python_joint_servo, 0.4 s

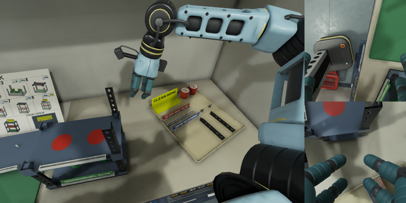R joints 136 60 -119 113 -62 75 -104, 448 -193 1190, 15 26 -95, 88 -47 1, 22, tips 19 -19 131, 19 19 131, -19 19 131, -19 -19 131. L joints 100 101 -89 123 -81 99 14, 331 405 1105, -2 -8 -100, 99 -17 0, 112, tips 19 67 131, 19 -66 131, -19 -66 131, -19 66 131. Torso joints 783. Base. Head -32 44. Camera 122 -43 1487, 61 -38 -70, -53 -85 0
right.servo_j([2.365, 1.041, -2.072, 1.977, -1.088, 1.315, -1.816])
right.gripper.move(0.022)
right.move_thumb(0.019, -0.019, 0.131)
right.move_index(0.019, 0.019, 0.131)
right.move_middle(-0.019, 0.019, 0.131)
right.move_ring(-0.019, -0.019, 0.131)
left.servo_j([1.747, 1.764, -1.546, 2.149, -1.406, 1.735, 0.239])
left.gripper.move(0.112)
left.move_thumb(0.019, 0.067, 0.131)
left.move_index(0.019, -0.066, 0.131)
left.move_middle(-0.019, -0.066, 0.131)
left.move_ring(-0.019, 0.066, 0.131)
torso.move(0.783)
base.move(0.000, 0.000, 0.000)
head.move(-0.557, 0.770)

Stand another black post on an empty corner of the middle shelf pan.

right.servo_j([2.338, 1.740, -2.146, 2.062, -1.250, 1.172, -2.116])
left.servo_j([1.747, 1.761, -1.545, 2.148, -1.407, 1.737, 0.240])
left.move_middle(-0.019, -0.067, 0.131)
